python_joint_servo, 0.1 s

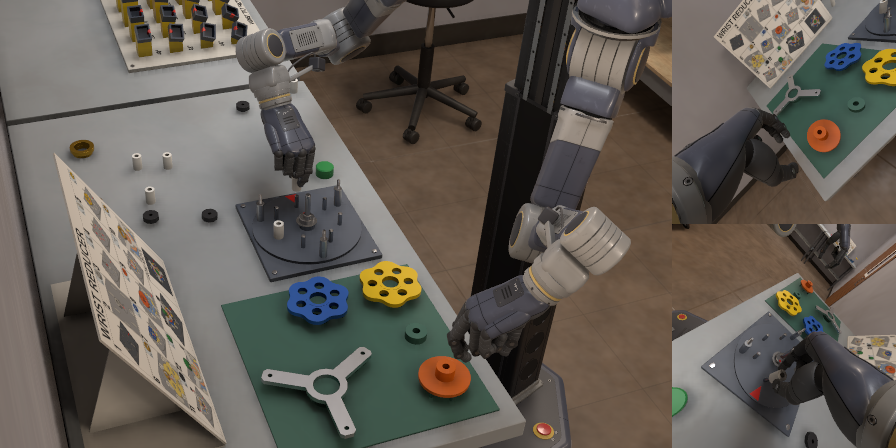R joints 85 39 -89 109 74 -88 -60, 352 -194 80, 0 0 -100, 17 99 0, 6, tips 15 31 124, 16 58 125, 7 45 62, -10 43 56, -22 42 51. L joints 20 28 23 99 27 -113 -62, 441 347 133, 0 0 -100, -82 57 0, 41, tips 15 -19 124, 23 -75 125, 7 -75 126, -10 -40 66, -22 -39 60. Torso joints 660. Base. Camera 1252 922 1125, -52 -58 -63, -76 64 4
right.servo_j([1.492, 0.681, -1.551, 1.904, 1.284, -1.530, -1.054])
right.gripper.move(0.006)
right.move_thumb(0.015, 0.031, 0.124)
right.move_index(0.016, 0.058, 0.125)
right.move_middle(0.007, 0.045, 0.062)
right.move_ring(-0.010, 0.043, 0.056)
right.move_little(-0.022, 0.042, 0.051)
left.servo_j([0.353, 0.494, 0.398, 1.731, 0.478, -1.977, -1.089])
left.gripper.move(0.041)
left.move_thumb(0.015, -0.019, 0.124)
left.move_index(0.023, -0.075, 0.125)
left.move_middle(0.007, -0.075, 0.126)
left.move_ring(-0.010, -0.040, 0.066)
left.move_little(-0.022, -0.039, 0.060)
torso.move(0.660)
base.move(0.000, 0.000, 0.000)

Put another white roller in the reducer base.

right.servo_j([1.497, 0.678, -1.555, 1.906, 1.279, -1.526, -1.059])
right.gripper.move(0.000)
right.move_thumb(0.017, 0.043, 0.121)
right.move_index(0.018, 0.048, 0.122)
right.move_ring(-0.010, 0.043, 0.055)
left.gripper.move(0.040)
left.move_middle(0.007, -0.074, 0.126)
left.move_ring(-0.010, -0.040, 0.065)
left.move_little(-0.021, -0.039, 0.059)
